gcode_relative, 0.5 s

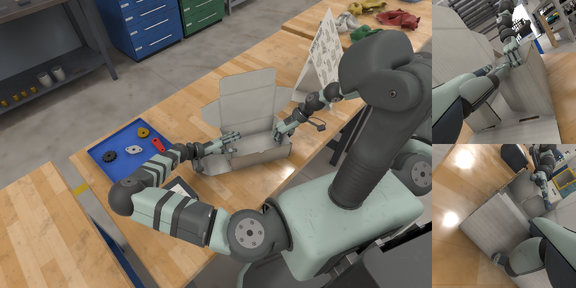R 442 -119 22, 2 6 -100, 13 99 6, 4, tips 12 33 102, 18 49 104, 4 50 104, -11 51 102. L 452 113 31, -17 -54 -83, -36 81 -46, 41, tips 58 -74 73, 28 -123 78, 5 -132 82, -19 -124 79. Base. Camera -117 312 814, 62 -17 -76, -34 -94 -7

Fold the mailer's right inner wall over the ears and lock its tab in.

T1 G91 G1 X-0.7 Y-0.4 Z-3.2 A0.0 B0.0 C0.0 S0.0
T1 M100 (thumb) -0.7 -1.0 0.6
T1 M100 (middle) -1.0 1.1 -0.1
T2 G91 G1 X-0.4 Y0.0 Z0.2 A0.0 B0.0 C0.0 S47.8
